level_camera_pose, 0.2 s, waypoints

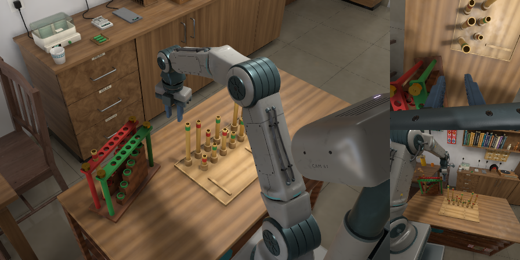R -69 836 944, 0 100 0, 88 0 -47, 32. Base. Camera 1119, 0 69 72, 100 0 0
R483709486500600500588500453032 B500500500

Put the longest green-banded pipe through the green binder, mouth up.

R492713491500600500588500453032
